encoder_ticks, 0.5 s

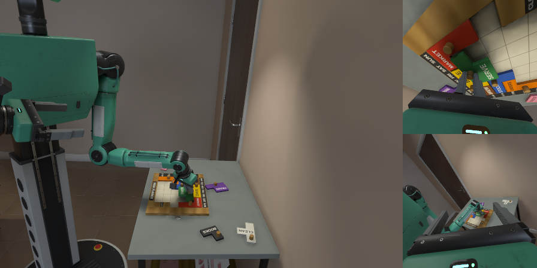R joints 16 19 -1 137 -88 82 -9, 411 -88 518, 11 98 -17, 94 -16 -30, 110. L joints -2 -9 24 102 -28 -86 64, 414 434 46, 1 40 -92, -100 1 0, 15. Torso joints 809. Base. Camera 1020 -366 727, -54 77 -36, 80 60 7
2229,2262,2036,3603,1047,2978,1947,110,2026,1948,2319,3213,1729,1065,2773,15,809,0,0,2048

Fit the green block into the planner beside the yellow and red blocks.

2229,2262,2036,3603,1047,2978,1947,110,2025,1953,2322,3198,1734,1080,2772,1,809,0,0,2048
